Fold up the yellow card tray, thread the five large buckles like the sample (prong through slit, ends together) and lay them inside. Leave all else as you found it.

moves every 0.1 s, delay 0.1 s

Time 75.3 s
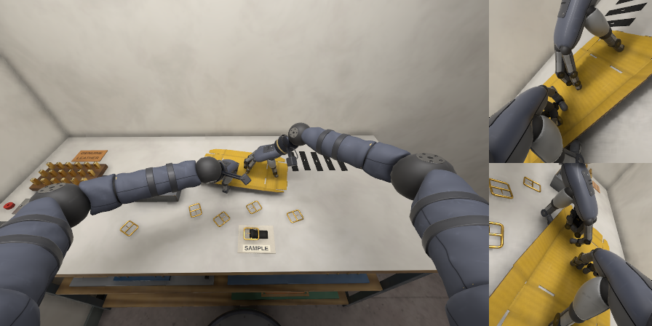C546 R514639370498600502402497518096t516489623i521602625m505603623r488601622l472599605e584570307 L485640360502600507469507405034t515487609i515420610m507457575r490460566l478461560e404583299 E500546

Rm501482504 L494493522
Rt501515503i500499500l500502499 L493498525t499498500
Rm500481504 L492502527t498498499
Rt500516503m500480504 L495507524t498497499
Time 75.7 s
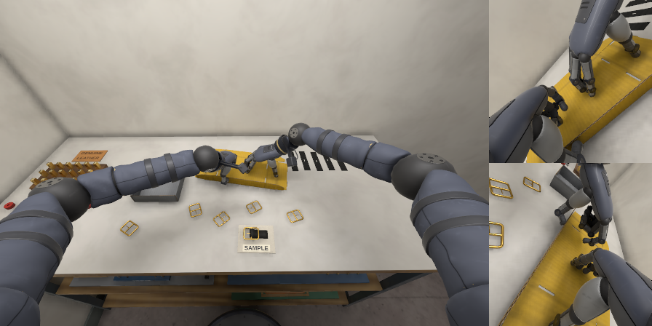C545 R514639370498600503402497518096t516489624i520602625m505604624r488601622l472599605e584571307 L483636367502600507469507405036t517489610i515420610m507457575r490460566l478461560e405581301 E500546

Ri501499500 L499511520
Rt501517503m501479503 L501512515
Rm501479503 L500512511t498497499
Rt501517503 L500512510t497495499
